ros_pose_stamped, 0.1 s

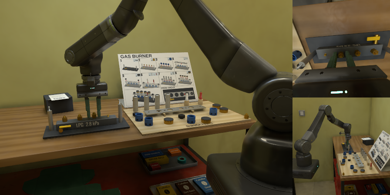R 424 493 58, 0 0 -100, -25 97 0, 27. Base. Camera -409 337 325, 97 -6 -24, -6 -100 -1
pose: {position: {x: 0.4240, y: 0.4931, z: 0.0580}, orientation: {x: -0.127, y: 0.992, z: -0.001, w: 0.001}}
gripper: {position: 0.0273}
base: {forward: 0.0000, left: 0.0000, turn_left: 0.000}

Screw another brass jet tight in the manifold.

pose: {position: {x: 0.4241, y: 0.4927, z: 0.0582}, orientation: {x: -0.127, y: 0.992, z: -0.001, w: 0.000}}
gripper: {position: 0.0093}
base: {forward: 0.0000, left: -0.0001, turn_left: 0.000}
